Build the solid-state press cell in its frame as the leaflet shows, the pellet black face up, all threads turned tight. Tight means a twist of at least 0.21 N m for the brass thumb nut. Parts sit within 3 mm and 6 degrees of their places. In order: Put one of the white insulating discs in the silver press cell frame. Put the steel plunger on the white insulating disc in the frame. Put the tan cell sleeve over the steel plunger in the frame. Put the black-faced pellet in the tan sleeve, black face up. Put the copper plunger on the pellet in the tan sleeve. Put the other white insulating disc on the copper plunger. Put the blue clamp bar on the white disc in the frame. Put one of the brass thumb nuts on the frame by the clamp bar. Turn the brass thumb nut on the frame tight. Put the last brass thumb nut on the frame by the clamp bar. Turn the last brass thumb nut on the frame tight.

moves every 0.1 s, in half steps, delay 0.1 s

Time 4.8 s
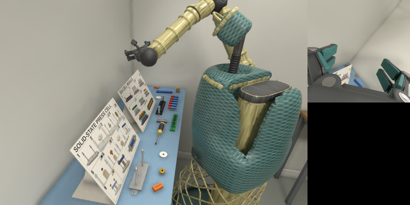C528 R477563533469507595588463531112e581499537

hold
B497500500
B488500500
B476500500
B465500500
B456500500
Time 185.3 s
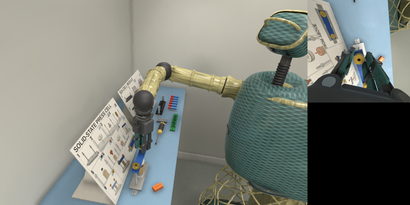C528 R493647424500600500576500435027e518597542

hold
R498500500500532500493
R498500500500572500504e500496498
R498500500500596500500
R498500500500602500500
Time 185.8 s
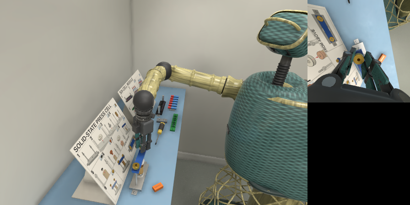C528 R493647424500600500559500419027e518597542

R498500500500604500500e502484500
R498500500500602500500
R498500500498602500500
R498500500498604500500e502488500
R498500500500604500500
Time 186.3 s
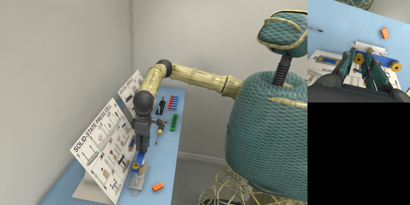C528 R493647424500600500468500405027e518592541

R498500500500602500500
R500500500498602500500e504482503
R500500500498602500500
R500500500500602500500e502484498
R500500500500602500500
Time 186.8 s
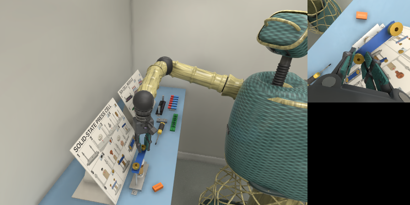C528 R492647424500600500404500473027e519587541

R500500500500602500500
R500500500500602500500
R500500500498600500500e504482499
R500500500498602500500
R500500500500602498500
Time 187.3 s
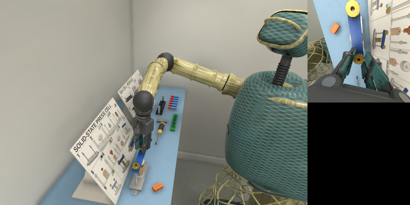C528 R492647424500600500423500564027e520582541

R500500500500602498500e506476497
R500500500500600500500
R500500500500602500500
R500500500500602500500e506476497
R500500500498600500500
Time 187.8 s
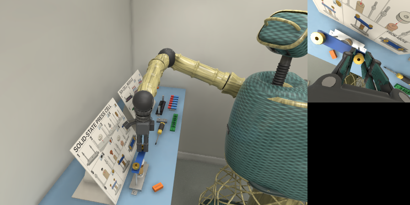C528 R492648424500600500499500600027e522574540

R500500500498600500500
R500500500500602500500
R500500498500602500500e509470493
R500500498500592500500
R500500500500554500500
